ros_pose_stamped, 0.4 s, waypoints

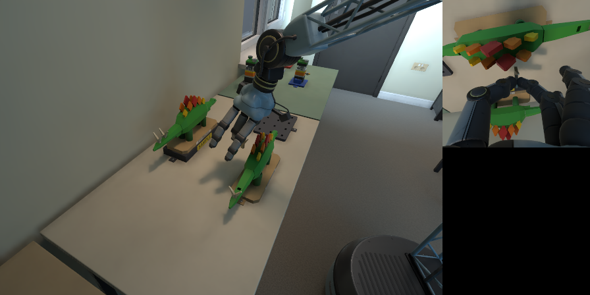R 808 -89 155, 25 -8 -96, 53 84 7, 0, tips 0 -11 174, 30 94 176, 0 9 177, -30 95 176. Base. Camera 808 509 569, 8 -79 -61, -99 -12 2
pose: {position: {x: 0.8080, y: -0.0893, z: 0.1554}, orientation: {x: 0.280, y: 0.951, z: -0.001, w: 0.133}}
gripper: {position: 0.0000}
thumb: {thumb_x: 0.0000, thumb_y: -0.0106, thumb_z: 0.1740}
index: {index_x: 0.0303, index_y: 0.0944, index_z: 0.1764}
middle: {middle_x: 0.0000, middle_y: 0.0095, middle_z: 0.1767}
ring: {ring_x: -0.0303, ring_y: 0.0955, ring_z: 0.1759}
base: {forward: 0.0000, left: 0.0000, turn_left: 0.000}

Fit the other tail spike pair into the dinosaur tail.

pose: {position: {x: 0.8145, y: 0.0229, z: 0.1638}, orientation: {x: 0.175, y: 0.976, z: 0.018, w: 0.131}}
thumb: {thumb_x: 0.0000, thumb_y: 0.0246, thumb_z: 0.1503}
index: {index_x: 0.0303, index_y: 0.0943, index_z: 0.1757}
middle: {middle_x: 0.0000, middle_y: -0.0435, middle_z: 0.1337}
ring: {ring_x: -0.0303, ring_y: 0.0952, ring_z: 0.1760}
